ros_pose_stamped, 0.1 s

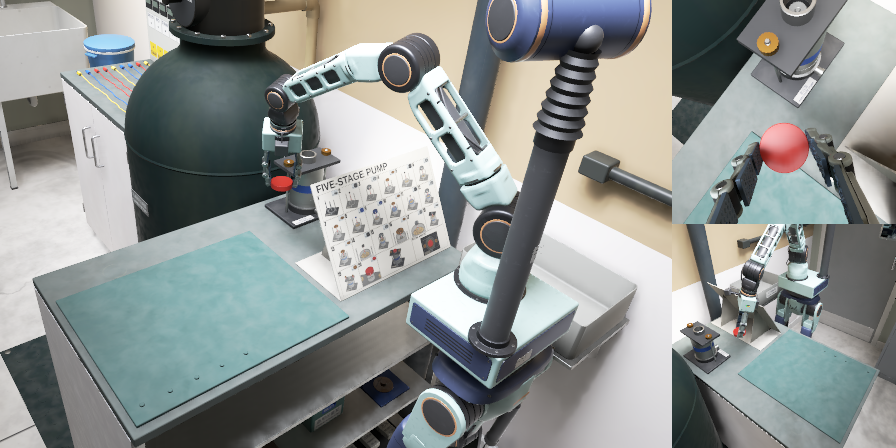R 641 91 209, 23 -19 -95, -63 -78 0, 56. Base. Camera -464 911 974, 61 -57 -55, -64 -76 8
pose: {position: {x: 0.6407, y: 0.0910, z: 0.2090}, orientation: {x: 0.932, y: -0.330, z: 0.143, w: 0.049}}
gripper: {position: 0.0565}
base: {forward: 0.0000, left: 0.0000, turn_left: 0.000}

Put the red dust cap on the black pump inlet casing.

pose: {position: {x: 0.6660, y: 0.0488, z: 0.2230}, orientation: {x: 0.940, y: -0.306, z: 0.145, w: 0.041}}
gripper: {position: 0.0458}
base: {forward: -0.0001, left: 0.0002, turn_left: 0.000}
